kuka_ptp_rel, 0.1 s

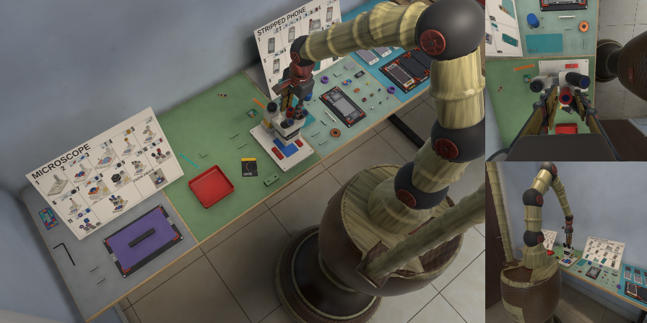R joints 7 5 23 114 0 39 94, 482 -55 1040, 0 0 -100, -98 18 0, 37. Torso joints 280. Base. Camera 119 619 2092, 29 -35 -89, -73 -68 3

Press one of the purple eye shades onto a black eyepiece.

PTP_REL {A1 0.58, A2 -0.79, A3 -0.81, A4 -0.30, A5 0.01, A6 1.89, A7 -0.59}
GRIP(45.7)
